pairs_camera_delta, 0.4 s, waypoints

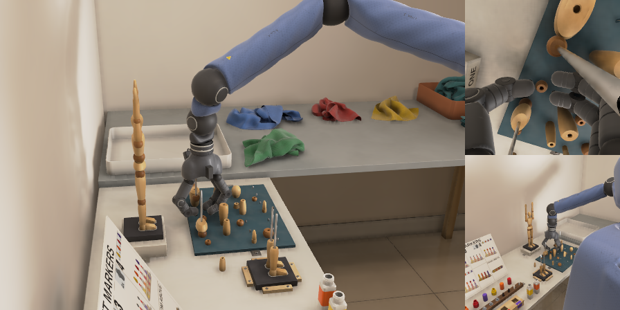R -83 156 1401, -3 92 38, 86 -18 48, 21, tips 0 -22 158, 15 21 160, -15 21 160. Camera 709, 2 -92 -39

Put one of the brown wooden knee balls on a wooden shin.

position x=-2 y=+18 z=+7 rotation rx=+0.0 ry=+0.0 rz=+0.1 grip=+1 thumb thumb_x=+0 thumb_y=+0 thumb_z=+0 index index_x=+0 index_y=+0 index_z=+0 middle middle_x=+0 middle_y=+0 middle_z=+0
